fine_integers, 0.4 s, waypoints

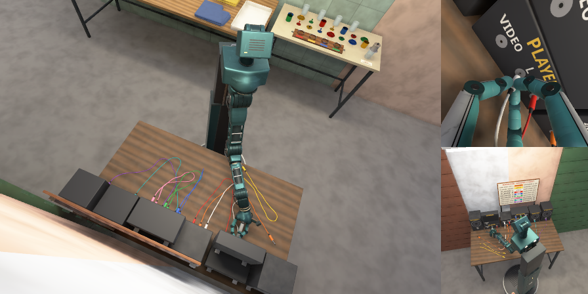R 668 11 45, 84 -37 -38, -17 -87 46, 5, tips 0 -12 152, 6 4 150, -12 7 152. Base. Camera 807 -231 1374, -46 12 -88, 6 99 11
66769,1085,4528,22606,1240,13464,531,0,-1175,15164,632,365,14966,-1196,690,15206,0,0,0

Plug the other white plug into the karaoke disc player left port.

67435,755,4567,22612,1237,13466,0,0,425,14263,-821,-487,13915,1054,-660,13655,3,-1,-2
